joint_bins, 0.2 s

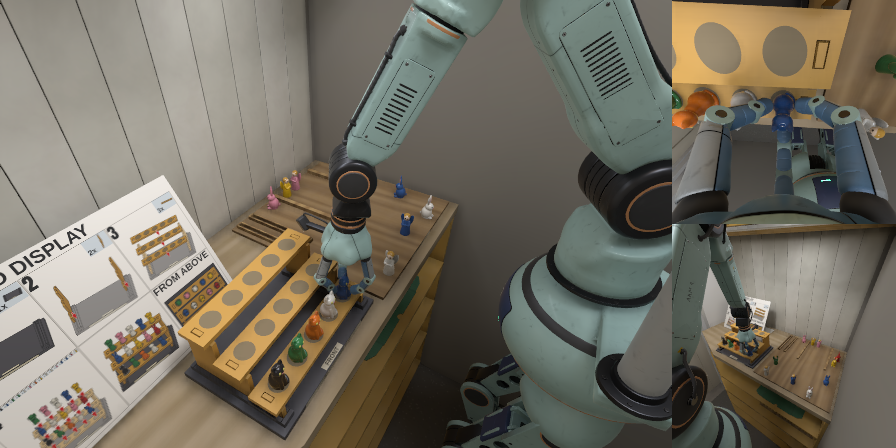R joints -25 27 122 -7 23 148, 373 180 86, 4 1 -100, -45 -89 -3, 30, tips 0 -23 146, 20 11 146, -20 12 147. Torso joints 309. Base. Camera 118 630 643, 40 -67 -62, -86 -51 0

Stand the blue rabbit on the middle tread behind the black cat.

128 122 128 129 134 127 53 128 128 128 128 128 128 128 128 128 128 128 128 128
